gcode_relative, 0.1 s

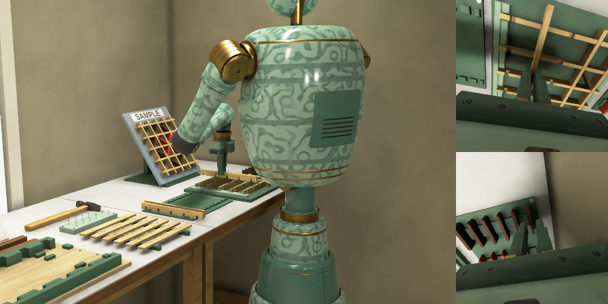R 564 -251 47, 5 -9 -100, 47 -88 10, 16. L 374 71 69, -1 1 -100, 47 -88 -1, 6. Base. Camera -1448 1176 569, 83 -52 -20, -53 -85 0

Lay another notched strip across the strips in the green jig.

T2 G91 G1 X6.0 Y-12.7 Z-3.1 A0.0 B0.0 C0.0 S0.0
